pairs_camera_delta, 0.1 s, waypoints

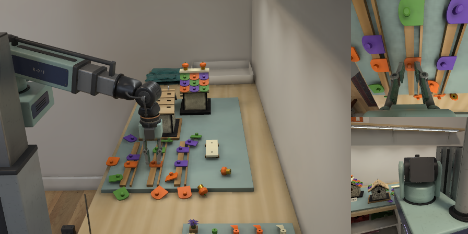R -74 140 1543, 5 93 36, 100 -2 -8, 24. Base. Camera 730, -5 -93 -36

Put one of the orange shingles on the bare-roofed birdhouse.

position x=+0 y=+1 z=+0 rotation rx=-0.1 ry=+0.5 rz=+0.2 grip=-24 | base forward=+0 left=+0 turn_left=+0.0
